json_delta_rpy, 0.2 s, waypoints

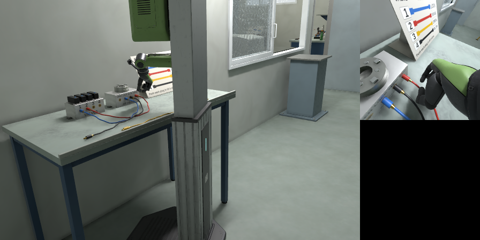R 320 -362 936, 35 14 -92, -23 -94 -23, 6, tips 13 33 103, 17 64 109, 7 45 64, -10 43 57. Base. Camera -477 1204 1343, 32 -89 -32, -95 -32 -4

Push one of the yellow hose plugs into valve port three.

{"arm": {"position": {"x": -35.3, "y": 32.0, "z": 19.0}, "rotation": {"roll": 1.1, "pitch": -0.2, "yaw": 10.0}, "grip": 0.33, "thumb": {"thumb_x": 0.0, "thumb_y": -18.0, "thumb_z": 10.0}, "index": {"index_x": -2.0, "index_y": 22.0, "index_z": 9.0}, "middle": {"middle_x": 0.0, "middle_y": -0.6, "middle_z": 5.1}, "ring": {"ring_x": 0.0, "ring_y": -0.4, "ring_z": 4.3}}, "base": {"forward": -0.1, "left": 0.0, "turn_left": 0.0}}
